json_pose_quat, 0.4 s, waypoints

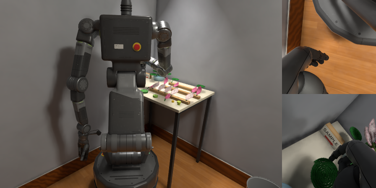R 477 -124 863, -1 2 -100, 87 -50 -2, 48, tips 15 3 124, 15 87 125, 7 45 63, -10 42 56, -22 42 51. L -154 289 415, -67 10 -73, -74 -3 67, 96, tips 15 12 123, 21 -106 124, 4 -106 125, -13 -107 122, -28 -104 102. Base. Camera -1094 -2 1256, 93 -8 -36, -8 -100 3
{"right": {"position": [0.477, -0.124, 0.863], "rotation": [0.010, -0.865, -0.502, 0.001], "gripper": 0.048, "thumb": [0.015, 0.003, 0.124], "index": [0.015, 0.087, 0.125], "middle": [0.007, 0.045, 0.063], "ring": [-0.010, 0.042, 0.056], "little": [-0.022, 0.042, 0.051]}, "left": {"position": [-0.154, 0.289, 0.415], "rotation": [0.219, 0.656, -0.661, -0.291], "gripper": 0.096, "thumb": [0.015, 0.012, 0.123], "index": [0.021, -0.106, 0.124], "middle": [0.004, -0.106, 0.125], "ring": [-0.013, -0.107, 0.122], "little": [-0.028, -0.104, 0.102]}, "base": [0.000, 0.000, 0.000]}

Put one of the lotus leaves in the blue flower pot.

{"right": {"position": [0.495, -0.081, 0.868], "rotation": [0.003, -0.868, -0.497, -0.002], "gripper": 0.033, "thumb": [0.016, 0.015, 0.125], "index": [0.016, 0.075, 0.125]}}
